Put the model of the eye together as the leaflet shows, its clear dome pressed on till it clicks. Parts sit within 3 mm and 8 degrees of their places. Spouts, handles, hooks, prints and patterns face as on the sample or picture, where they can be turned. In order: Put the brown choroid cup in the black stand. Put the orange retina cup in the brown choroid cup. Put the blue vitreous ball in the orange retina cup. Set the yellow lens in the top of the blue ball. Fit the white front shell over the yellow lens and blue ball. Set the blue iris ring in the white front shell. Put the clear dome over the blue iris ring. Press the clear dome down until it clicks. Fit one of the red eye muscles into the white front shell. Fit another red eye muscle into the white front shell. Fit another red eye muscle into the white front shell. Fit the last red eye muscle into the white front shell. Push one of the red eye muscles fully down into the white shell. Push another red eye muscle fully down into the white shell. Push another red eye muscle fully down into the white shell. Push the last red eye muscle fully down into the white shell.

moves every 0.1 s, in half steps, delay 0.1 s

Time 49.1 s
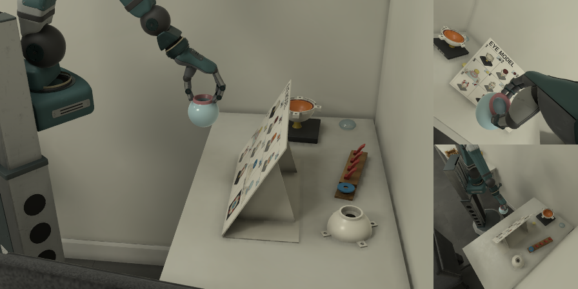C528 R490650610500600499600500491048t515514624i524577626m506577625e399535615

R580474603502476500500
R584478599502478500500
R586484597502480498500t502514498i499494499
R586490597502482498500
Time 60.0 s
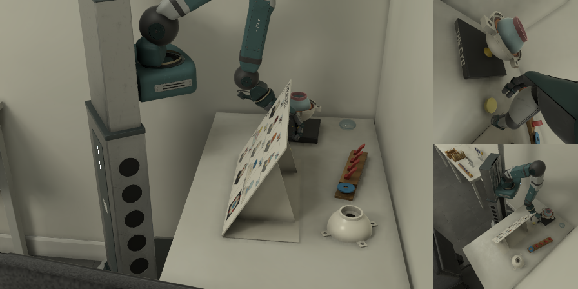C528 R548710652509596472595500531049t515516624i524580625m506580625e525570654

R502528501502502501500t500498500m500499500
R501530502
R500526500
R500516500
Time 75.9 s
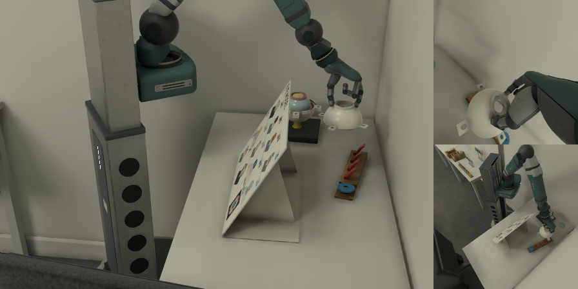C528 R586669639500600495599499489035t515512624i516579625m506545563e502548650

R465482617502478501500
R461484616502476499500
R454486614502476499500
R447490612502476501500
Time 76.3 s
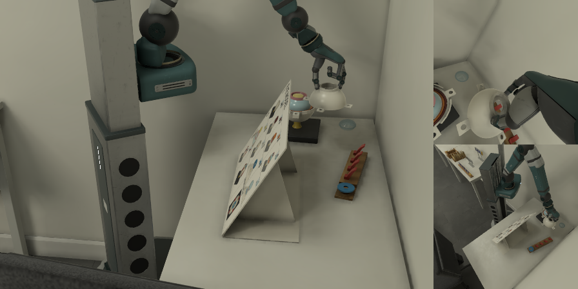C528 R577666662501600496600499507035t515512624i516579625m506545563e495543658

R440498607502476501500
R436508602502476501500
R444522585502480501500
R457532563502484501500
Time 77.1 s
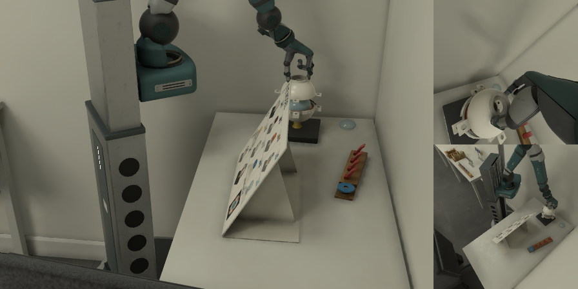C528 R561672687501600497596500528035t515512624i516579625m506545563e492542667

hold
hold
hold
hold
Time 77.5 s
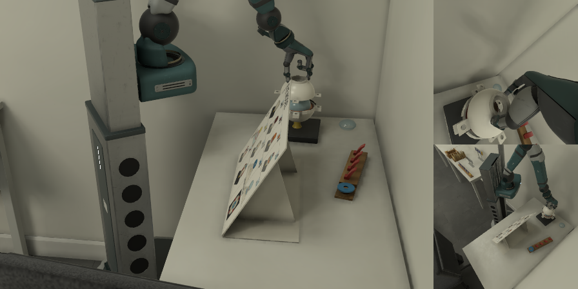C528 R561672687500600497596500528035t515512624i516579625m506545563e492543667

Rt502514499i500486498
hold
hold
R502504499
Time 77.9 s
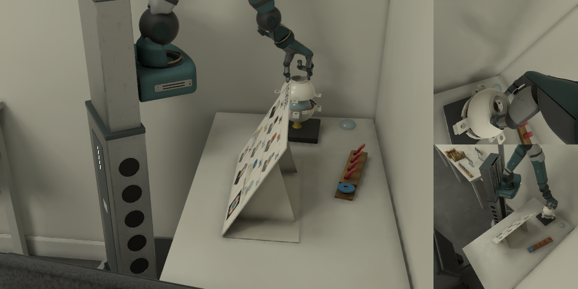C528 R561672687500600497596500528035t517512624i514579625m506545563e492543667

R502512499
R504528499
R504540499
R502538499
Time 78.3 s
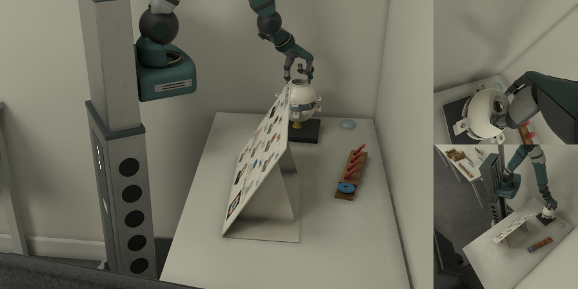C528 R562677687500600497596501528035t517512624i514579625m506545563e497546668

R502526499t499514498i502486498
R500514500
R500506500
R500502500
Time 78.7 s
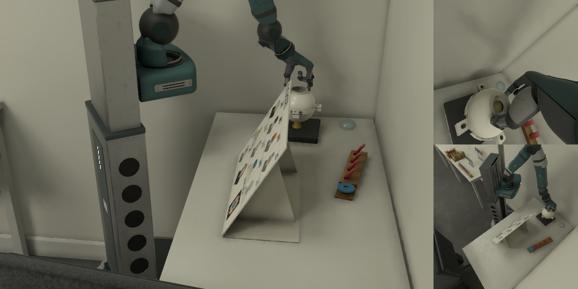C528 R562681687500600497596501528035t515512624i515579625m506545563e501548669

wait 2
Rt500507500i501493500
Rt501500500i500499500
Rt500498500i500502500
Rt500496500i500504500
Rt500492500i500510500m500499503
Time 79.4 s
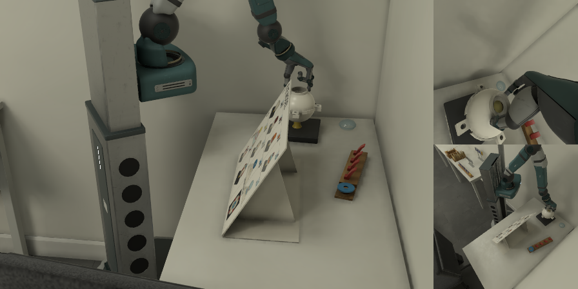C528 R562681687500600497596500528039t516509624i515582625m506545563e501548669

Rm500500506
Rt499496500i500505500m500499507
Rm500500506
Rt499501500m500500505
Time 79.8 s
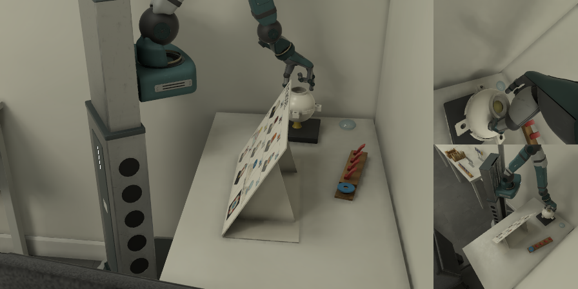C528 R562681687500600497596500528049t515503624i515590626m506544570e501548669

Rt500501500
Rm500500502
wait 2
Ri500501500
Rt500496500i500505500
Rt500491500i500510499
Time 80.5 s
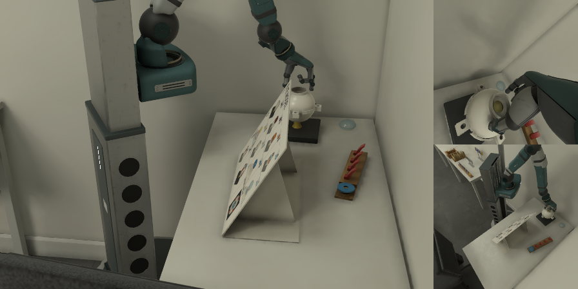C528 R562681687500600497596500528049t515504624i515591626m506544574e501548669

Rt501487499i501513498
Rt501488498i501510498
Rt500493499
hold
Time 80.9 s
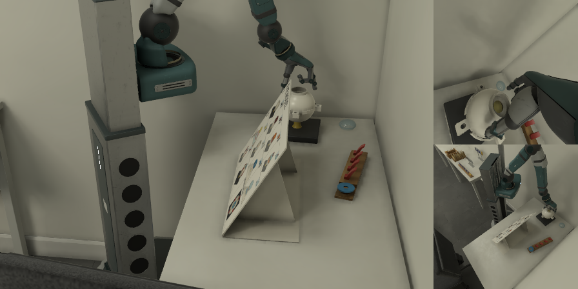C528 R562681687500600497596500528069t516490623i515604624m506544574e501548669

Ri500501500
hold
R500498500t500512502i499485502
R500492500i499482498
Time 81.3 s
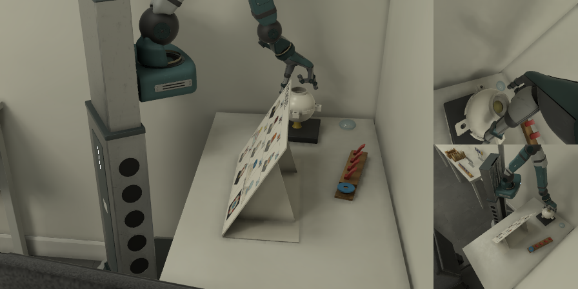C528 R562681687500600497596500528067t515491624i515602625m506544574e501548669

R502484491500502500500t500513500i500485495
R508476467501510502500t500509496i501487483
R515474440501518504500t500509490i500495492
R522488413500524506500t501511484i500497493
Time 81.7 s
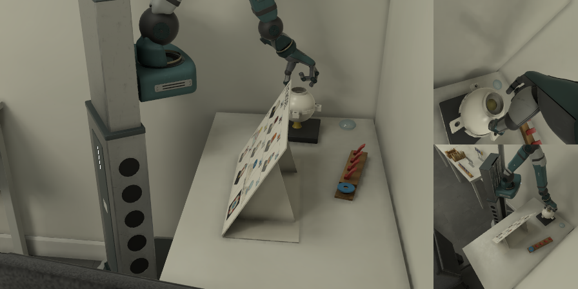C528 R564677681499600497598502521040t515507621i515580612m506544574e497545665

R528502395498528509500t501512493i500496499
R529514386499528511500t499497502i500499498
R529518384501530510500t500500498i501499497
R527520383501530510500t500505496i501496499m500500499
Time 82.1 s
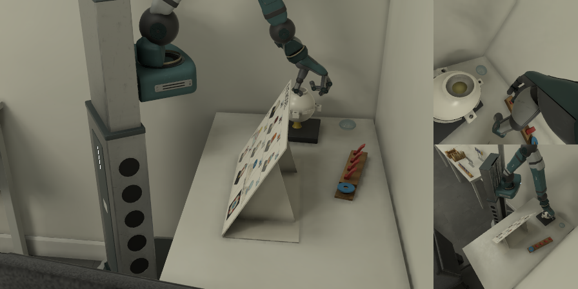C528 R569679658491600499600509500034t516512615i516579610m506544574e501548656

R528522383500528508500t499500497i500501500m500500501
R528526383500526508500t499502500i500497499m500499500
R528528381500526508500t500508499i501491496m500500497
R526530381503524510500t501500497i500502500m500501500
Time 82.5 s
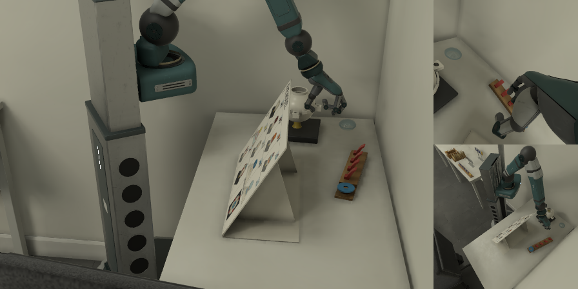C528 R575684635484599503597516480026t515518611i516574608m506543573e508554646

R527534383503524510500t501498496i500505500m500500501
R527538385502522508500t500495497m500500502
R525540386502522508500
R524546388504520507500t500499500
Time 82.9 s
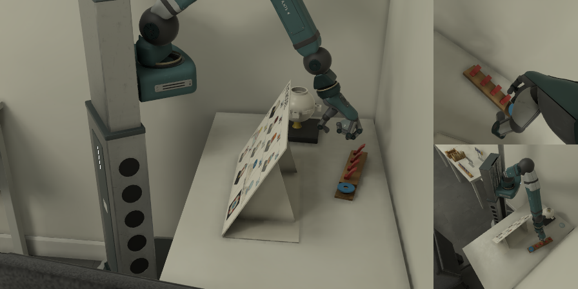C528 R581692611478597508590523464031t516515607i516579608m506544574e515564633

R522552397503518505500i499500500
R517556417501514504500
R511550441501508504500
R506534469501504502500
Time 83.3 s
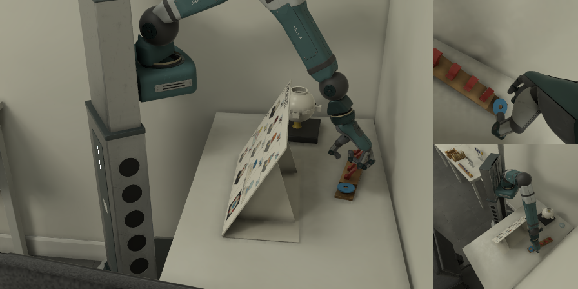C528 R585703593475596513585528455031t516515608i516579608m506544574e521578623

R501518489
R499506496
hold
hold
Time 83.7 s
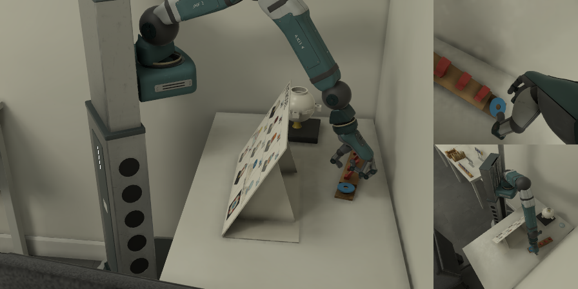C528 R585705592475596513585528455031t516515608i516579608m506544574e521580622

hold
Rt502502504
Rt503505505
Rt502504505
Rt500502504
Rt499500504
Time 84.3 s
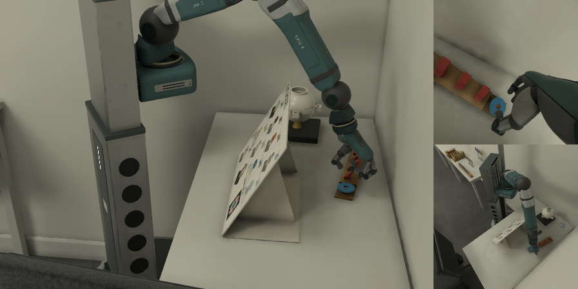C528 R585705592475596513585528455027t518519614i516579608m506544574e521580622

Rt499499503
Rt499498503
Rt499497503
Rt499497503
Rt499497503
Rt500497502
Rt500497502
Rt500498501
R499506496500502500500t500498500
R496514493t500498500
R495530491500502500500t500498500
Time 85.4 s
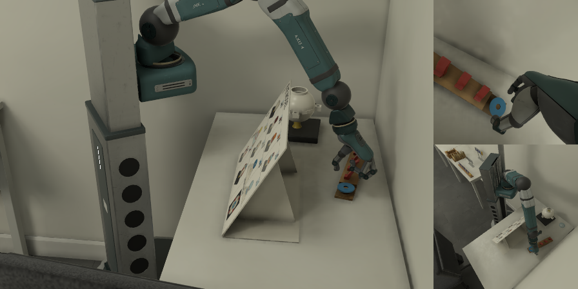C528 R585706591475596514584528454035t517511621i516579608m506544574e522581621

R496542493t500498500
R497540497t500498500
R498526501t500498500
R498514501t500498500
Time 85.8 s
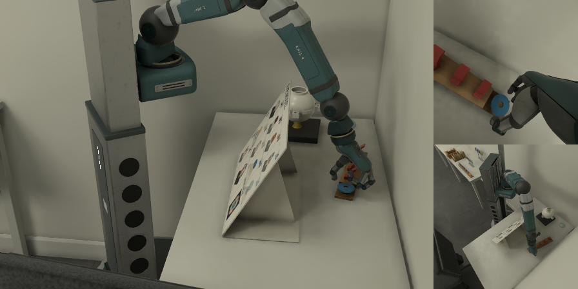C528 R584714590475596514584529454037t516509621i516579608m506544574e524587619

R498506501t500498500
Rt500498500
Rt500498500
Rt500498500
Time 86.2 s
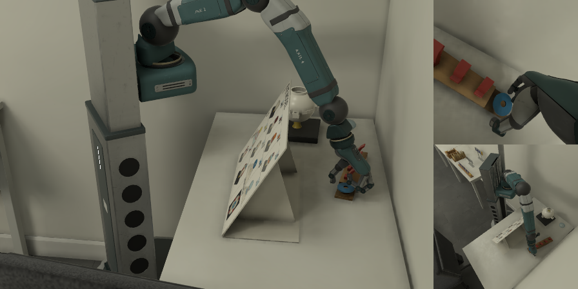C528 R584715590475596514584528454041t516505622i516579608m506544574e524587619

Rt500498500
Rt500498500
Rt501503501
Rt502505501
hold
Rt502505501
Rt502505501
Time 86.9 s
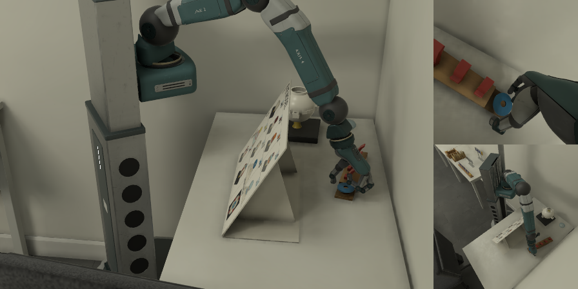C528 R584715590475596514584528454036t518510623i516579608m506544574e524587619

Rt502505501
Rt502505501
Rt502505501
Rt502505500
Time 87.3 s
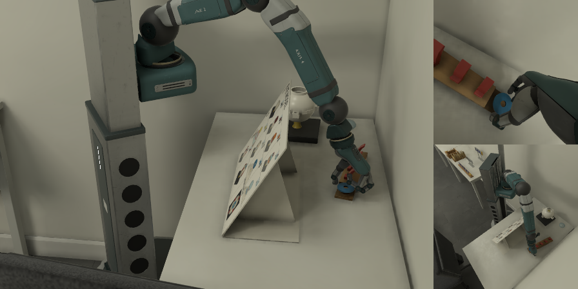C528 R584715590475596514584528454029t521517624i516579608m506544574e524587619

Rt502505500
Rt502505500
Rt502505500
Rt502505500
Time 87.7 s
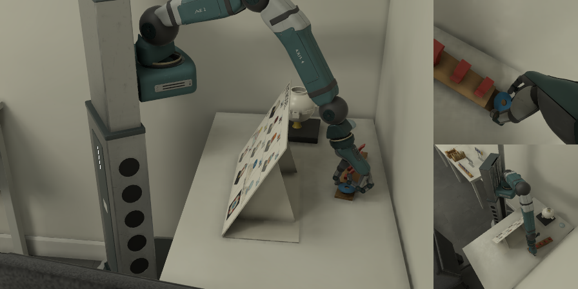C528 R584715590475596514584528454024t523522624i516579608m506544574e524587619

Rt501505500
Rt501505500
Rt501505500
Rt501505500
